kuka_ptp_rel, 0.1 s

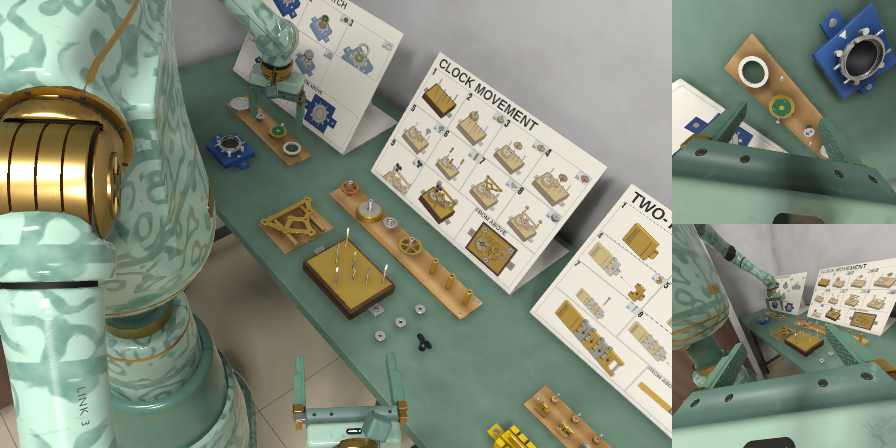R joints -2 51 -20 86 -66 90 -140, 318 -247 236, 6 100 -7, 100 -6 3, 110. L joints 11 73 -54 90 82 -56 100, 273 495 61, 0 1 -100, -91 40 0, 99. Torso joints 498. Base. Camera 197 -654 978, 14 66 -74, 99 -12 8

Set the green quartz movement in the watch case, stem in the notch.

L: PTP_REL {A1 0.17, A2 -0.92, A3 -0.02, A4 -1.15, A5 -0.15, A6 0.03, A7 -0.55}
L: GRIP(58.8)
